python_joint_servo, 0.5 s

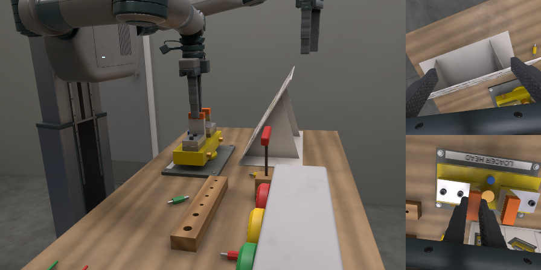R joints 91 17 -98 125 -95 83 98, 420 -4 165, 1 0 -100, -19 98 0, 19. L joints 103 31 -92 76 100 -97 45, 705 218 339, 0 0 -100, 0 -100 0, 128. Torso joints 770. Base. Camera 915 -899 387, -45 85 -27, 89 46 -4
right.servo_j([1.589, 0.292, -1.713, 2.187, -1.651, 1.451, 1.708])
right.gripper.move(0.019)
left.servo_j([1.799, 0.542, -1.603, 1.326, 1.739, -1.700, 0.793])
left.gripper.move(0.128)
torso.move(0.770)
base.move(0.000, 0.000, 0.000)

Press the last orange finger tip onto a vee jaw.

right.servo_j([1.591, 0.294, -1.709, 2.189, -1.645, 1.452, 1.708])
right.gripper.move(0.010)
left.servo_j([1.800, 0.540, -1.603, 1.323, 1.740, -1.702, 0.791])
torso.move(0.769)
